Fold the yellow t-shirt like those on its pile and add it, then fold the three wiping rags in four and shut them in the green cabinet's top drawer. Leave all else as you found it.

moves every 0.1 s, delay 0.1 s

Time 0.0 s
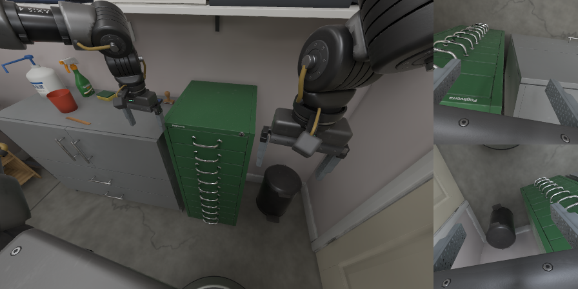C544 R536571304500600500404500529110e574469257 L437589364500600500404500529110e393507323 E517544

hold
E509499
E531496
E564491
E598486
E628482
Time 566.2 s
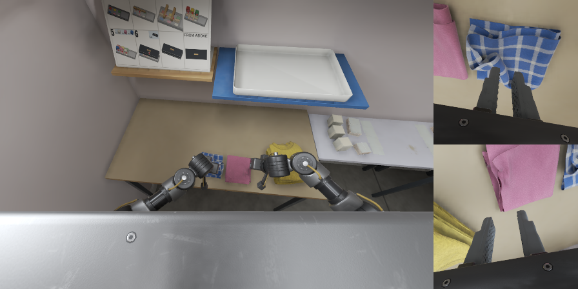C560 R544684327486591538402481510030e605630259 L488696331510592537403500525017e426640258 E500560

L510510510497480496500
L510510510497479496500
L511509511497480496500
L509510510497481496500
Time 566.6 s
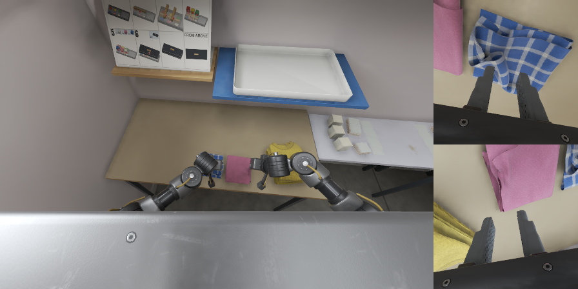C560 R544684327486591538402481510030e605630259 L492699334506593536400505504030e433640260 E500560

L506512507498487498500
L503513504
L502513503
L501514503
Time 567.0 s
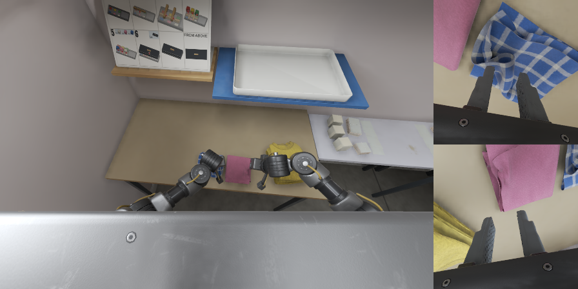C560 R544684327486591538402481510030e605630259 L494703337503594534401508486030e440639263 E500560

L501514503
L501513502
L501509501
hold
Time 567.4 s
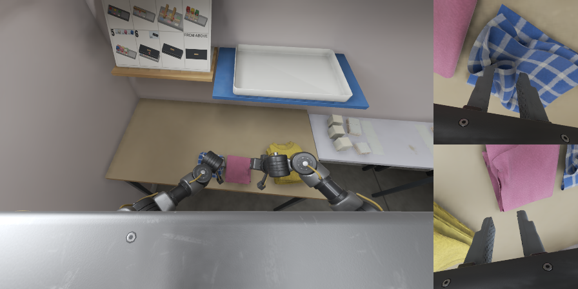C560 R544684327486591538402481510030e605630259 L495709338503594534401508486030e443638264 E500560

hold
hold
L500500500500500499497
L500501500
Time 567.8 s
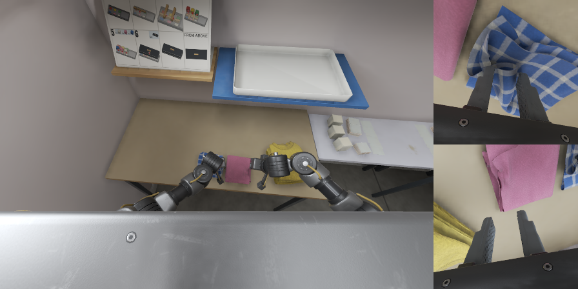C560 R544684327486591538402481510030e605630259 L495709338503594534401508486030e443638264 E500560

hold
L500502500500500500497
hold
L500501501500500500497
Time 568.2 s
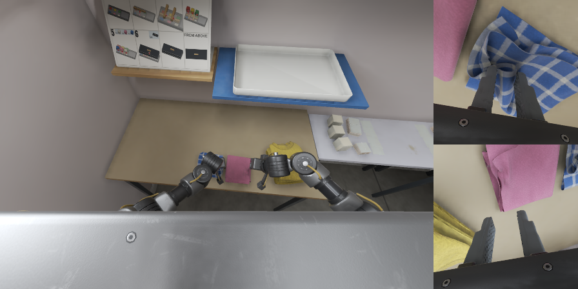C560 R544684327486591538402481510030e605630259 L495710338503594534401509486024e443638264 E500560

hold
L500499500500500500497
hold
L499500499500500500497
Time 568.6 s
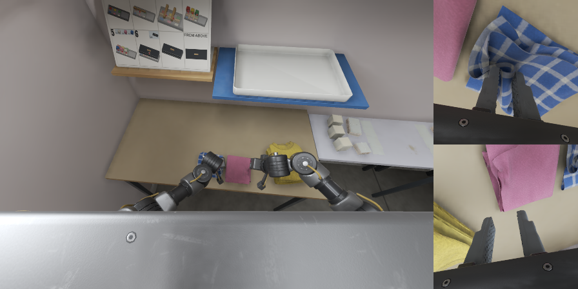C560 R544684327486591538402481510030e605630259 L495710338503594534401509486018e443638264 E500560

hold
L500500500500500500497
hold
L500500500500500500497
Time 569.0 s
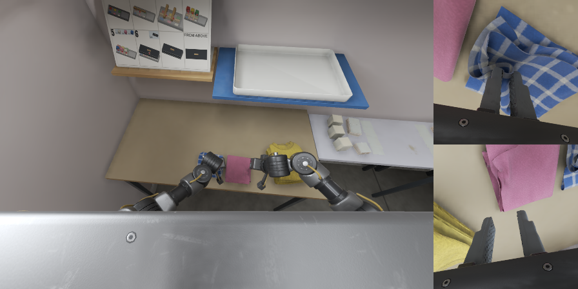C560 R544684327486591538402481510030e605630259 L495710338503594534401509486012e443638263 E500560

hold
hold
hold
L500500500500500500497
hold
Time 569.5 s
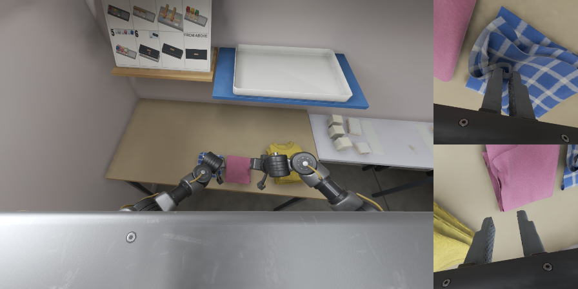C560 R544684327486591538402481510030e605630259 L495710338503594534401509486010e443638263 E500560

hold
L501495502500497499500
L502492503500494498497
L503489503500491497500
L503489503500491497500
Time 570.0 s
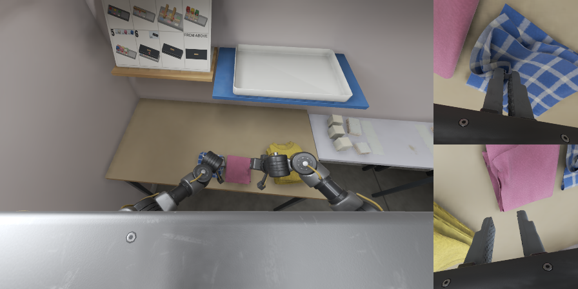C560 R544684327486591538402481510030e605630259 L495709339503594534402510482008e444638264 E500560

L503489503500492497500
L503490503500492498500
L502493502
hold
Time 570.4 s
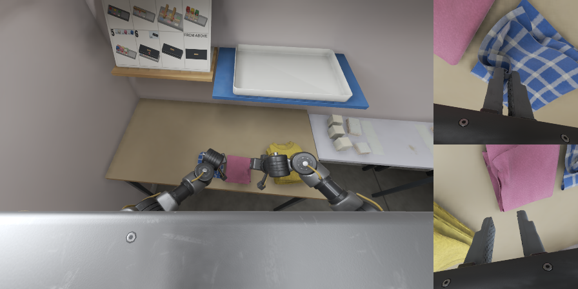C560 R544684327486591538402481510030e605630259 L496705340503594534405513472008e445638263 E500560

hold
L499500500500500499500
hold
hold
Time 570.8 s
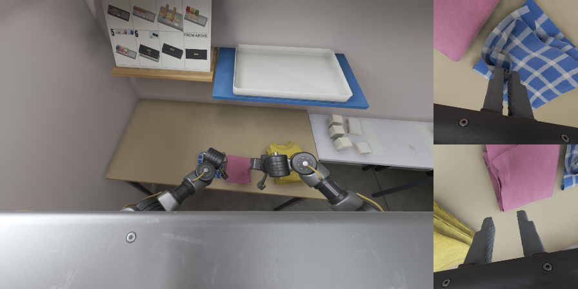C560 R544684327486591538402481510030e605630259 L496704340503594534406514470008e445638264 E500560

hold
L503498503502497496500
L505497506504493492500
L507495508506491489500
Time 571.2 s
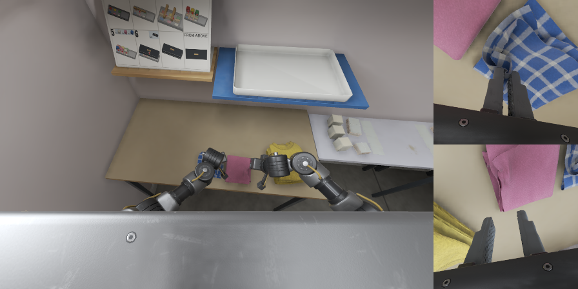C560 R544684327486591538402481510030e605630259 L497703341506593536408519466008e446638262 E500560

L507495508506491488500
L508495507506491488497
L507495508506491488500e503502488
L507495508507491488500
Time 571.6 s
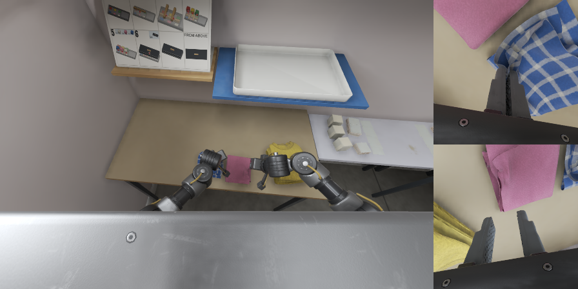C560 R544684327486591538402481510030e605630260 L500702344514589543415534459003e448639258 E500560

L506496509506491487504
L507499508503492485500
L507502509500493484500e504500496
L508504509498494483500e499500502
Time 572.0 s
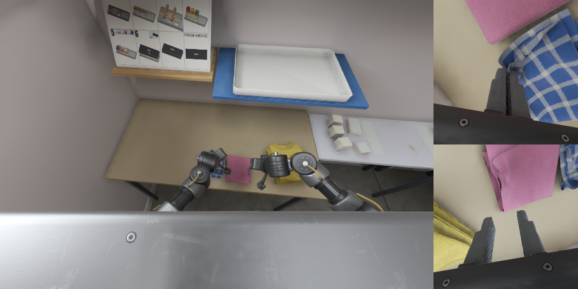C560 R544684327486591538402481510030e605630260 L502701347524583551428550453003e450640254 E500560

L507505509498494482500e495499507
L507505509497494482500e495499508
L506505509497494482500e498498509
L506507508494493483500e499498513
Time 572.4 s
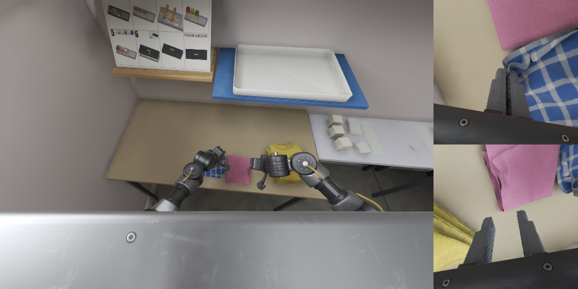C560 R544684327486591538402481510030e605630259 L505703350538577551445563446003e449639255 E500560

L505510506491493484500e499496517
L503512506488493486500e500495521
L502512506488493487500e500494522
L502508504492495491500e500496515
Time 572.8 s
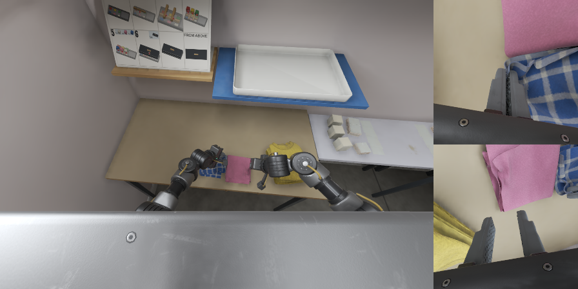C560 R544684327486591538402481510030e605630259 L506706353549574546463565434003e449638262 E500560

L501503501496498496500
hold
hold
hold
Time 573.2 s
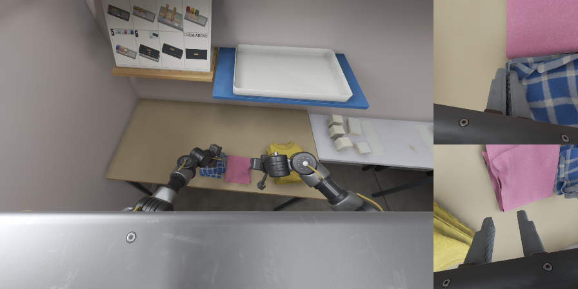C560 R544684327486591538402481510030e605630260 L507708354552574543469563429003e449637266 E500560

L497501501
L494501501
L491500502
L491500502
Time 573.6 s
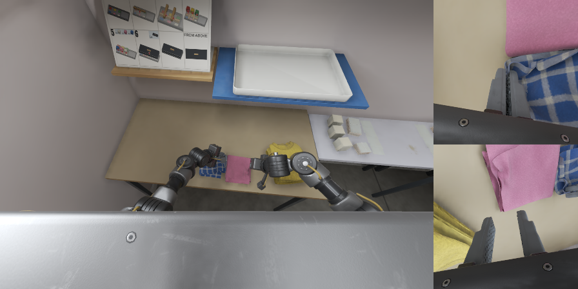C560 R544684327486591538402481510030e605630259 L506708354552574543469563429003e448637266 E500560

L491500502
L492500502
L495500501
hold
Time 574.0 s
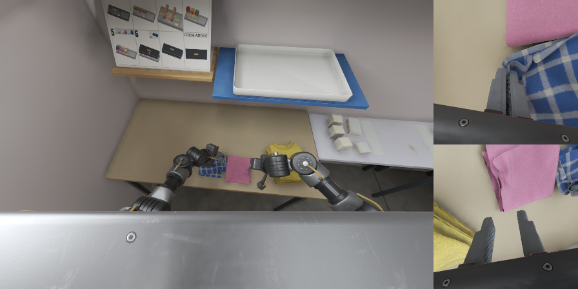C560 R544684327486591538402481510030e605630259 L502708355552574543469563429003e446637266 E500560

L500500500
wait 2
L500500501500500500521
L501499501
L501498502
L501497501
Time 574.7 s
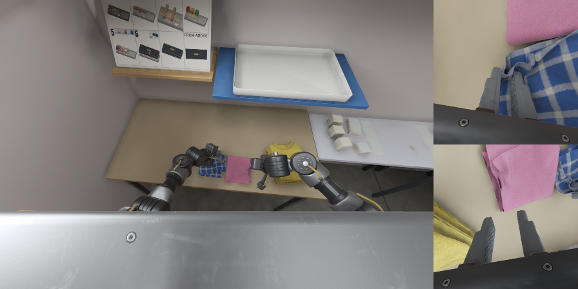C560 R544684327486591538402481510030e605630259 L502708355552574543469563429024e446637266 E500560

L499493501501501502500
L497488500502503505500
L495484499502504507500
L493483498502505508500
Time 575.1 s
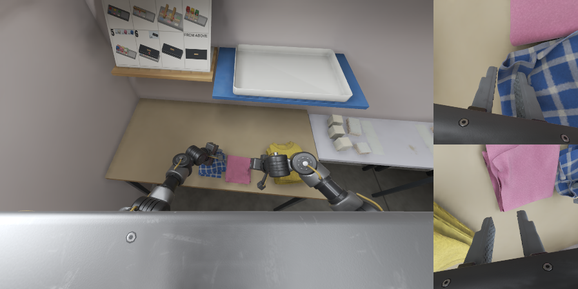C560 R544684327486591538402481510030e605630259 L502705355550575543466563430024e446637265 E500560

L492485493503508510500
L491486488503511513500
L491487484503513514500
L490487484503514515500
